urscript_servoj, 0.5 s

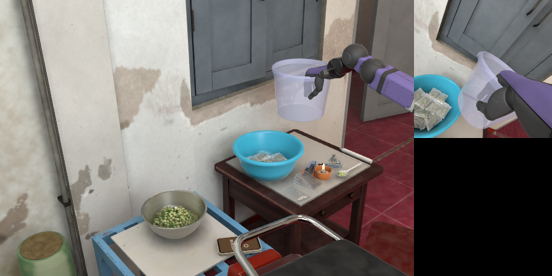R joints 3 16 95 3 -61 5, 613 -27 267, 23 5 -97, 96 -18 22, 0, tips 16 43 121, 22 59 122, 4 53 122, -12 50 117, -28 64 107. Torso joints 164. Base. Camera -364 1175 900, 70 -54 -46, -62 -78 -4
servoj([0.0545, 0.2741, 1.6661, 0.0609, -1.0728, 0.0836])
rq_move(255)
set_thumb([0.016, 0.043, 0.121])
set_index([0.022, 0.059, 0.122])
set_middle([0.004, 0.053, 0.122])
set_ring([-0.012, 0.050, 0.117])
set_little([-0.028, 0.064, 0.107])
set_torso([0.164])
set_base([0.000, 0.000, 0.0000])

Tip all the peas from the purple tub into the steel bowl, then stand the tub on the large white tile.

servoj([0.0488, 0.2726, 1.6680, 0.0689, -1.0693, 0.0801])
set_thumb([0.013, 0.065, 0.110])
set_index([0.020, 0.043, 0.116])
set_middle([0.004, 0.050, 0.121])
set_ring([-0.011, 0.045, 0.114])
set_little([-0.027, 0.064, 0.107])
set_base([0.000, -0.068, 0.0000])
